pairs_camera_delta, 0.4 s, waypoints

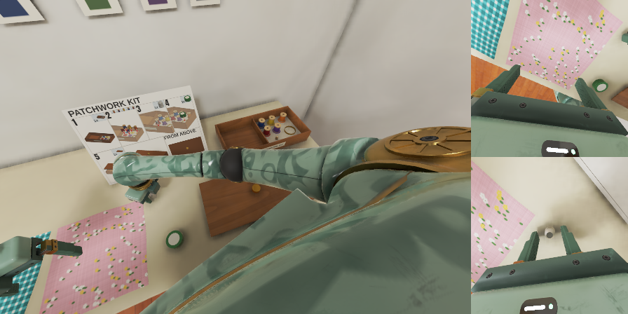R -317 141 598, -17 53 83, 26 -79 55, 44. L -428 252 352, 0 58 81, 81 -47 34, 110. Base. Head -36 54. Camera 592, 0 -58 -81

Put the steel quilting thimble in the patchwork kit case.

R: position x=+1 y=+0 z=-1 rotation rx=+0.0 ry=+0.0 rz=+0.1 grip=-28 | L: position x=+0 y=+0 z=+0 rotation rx=+0.2 ry=+0.1 rz=-0.1 | base forward=+1 left=+0 turn_left=-0.1 | head pan=-0.3 tilt=-0.1
